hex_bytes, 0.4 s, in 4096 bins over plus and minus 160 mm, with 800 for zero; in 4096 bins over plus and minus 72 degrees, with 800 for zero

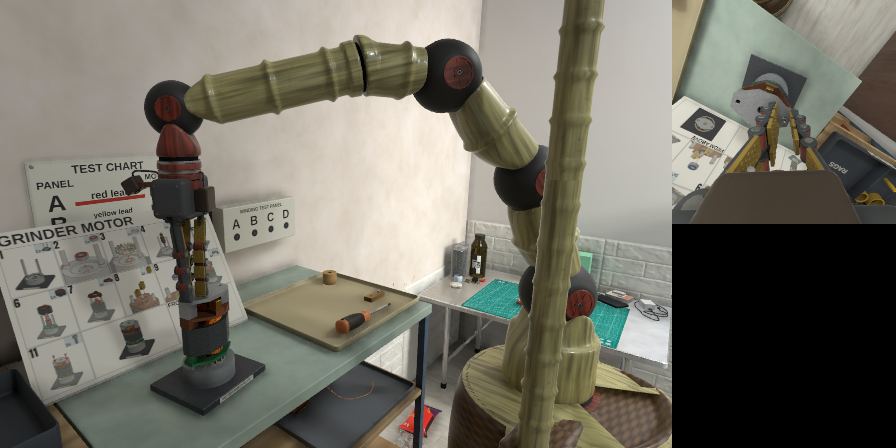R -236 249 631, 0 100 -1, -10 0 -99, 16. Camera 440, 0 22 97, 100 0 0

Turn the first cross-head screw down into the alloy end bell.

8008008008038027F9FFF
